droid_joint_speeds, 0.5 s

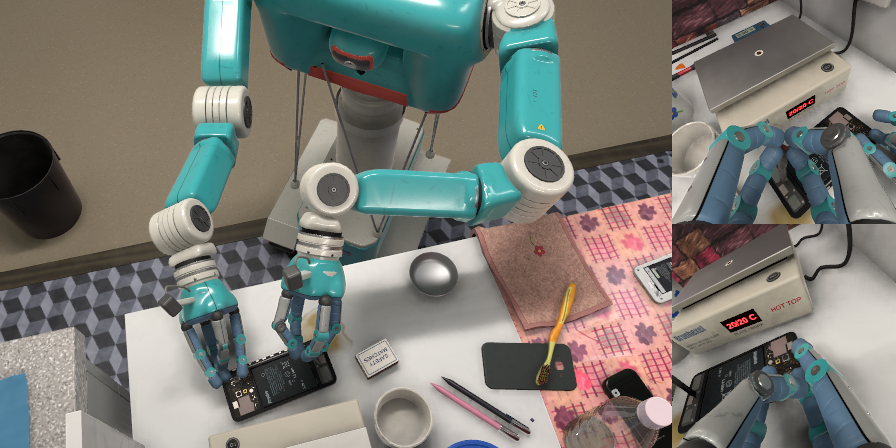R joints 78 -7 13 50 27 -49 129, 767 58 785, 68 63 -37, -3 -47 -88, 0, tips 0 16 111, 18 0 131, 0 18 128, -18 0 131. L joints 95 39 -62 84 -148 84 18, 721 159 854, 83 18 -54, 47 -75 47, 7, tips 0 10 121, 9 0 120, 0 -11 121, -12 0 122. Torso joints 187. Camera 914 276 1579, -46 -18 -87, -38 93 1

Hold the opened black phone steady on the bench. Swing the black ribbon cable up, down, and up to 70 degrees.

[0.00, 0.00, 0.00, 0.00, 0.00, 0.00, 0.00, 1.00, 0.000, 0.000, 0.004, 0.000, 0.000, 0.000, 0.000, -0.001, 0.002, 0.000, 0.000, 0.000, -0.02, 0.02, 0.02, 0.05, 0.00, 0.01, 0.06, 0.97, 0.000, 0.000, 0.000, 0.000, 0.000, 0.000, 0.000, 0.000, 0.000, 0.000, 0.000, 0.000, 0.000]
